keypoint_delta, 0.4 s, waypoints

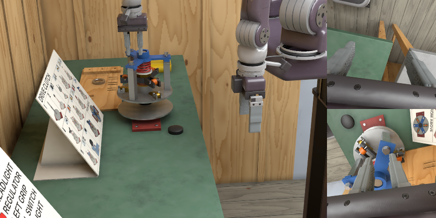R -116 585 1733, 1 100 0, -100 1 2, 30. L 198 606 1237, 0 100 0, 9 0 -100, 94. Base. Camera 856, -1 42 91, 100 3 0

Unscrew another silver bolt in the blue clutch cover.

R488512493489500468511500528 L500500501
